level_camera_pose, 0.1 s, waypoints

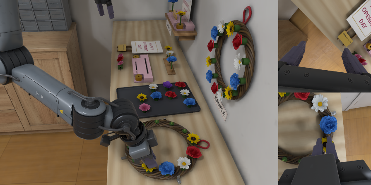R 39 578 398, 37 93 4, 12 0 -99, 13. L -188 468 1316, 15 99 -1, 64 -11 -76, 94. Base. Camera 644, 0 62 78, 100 0 0
R510645349537593504512500401013 L453617579515599499564489424094 B500500500

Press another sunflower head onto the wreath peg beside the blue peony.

R509647350537593504512500401013
